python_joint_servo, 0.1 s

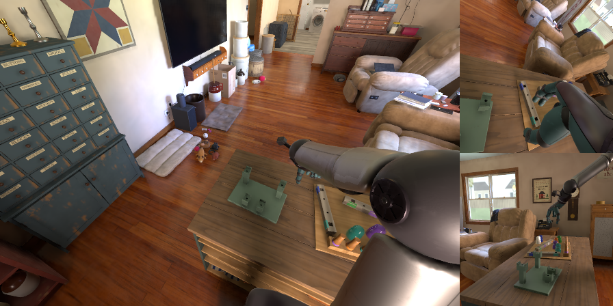R joints -22 21 0 104 -47 41 86, 548 104 316, 0 0 -100, 85 -52 0, 52, tips 15 15 124, 24 82 125, 6 82 125, -10 40 66, -21 39 59. Torso joints 765. Base. Camera 17 189 875, 66 30 -69, 41 -91 0
arm.servo_j([-0.376, 0.368, -0.004, 1.823, -0.825, 0.708, 1.501])
arm.gripper.move(0.052)
arm.move_thumb(0.015, 0.015, 0.124)
arm.move_index(0.024, 0.082, 0.125)
arm.move_middle(0.006, 0.082, 0.125)
arm.move_ring(-0.010, 0.040, 0.066)
arm.move_little(-0.021, 0.039, 0.059)
torso.move(0.765)
base.move(0.000, 0.000, 0.000)

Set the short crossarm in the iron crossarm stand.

arm.servo_j([-0.337, 0.504, -0.076, 1.726, -0.813, 0.734, 1.610])
arm.gripper.move(0.046)
arm.move_thumb(0.015, 0.020, 0.124)
arm.move_index(0.024, 0.077, 0.125)
arm.move_middle(0.006, 0.077, 0.125)
arm.move_ring(-0.010, 0.040, 0.065)
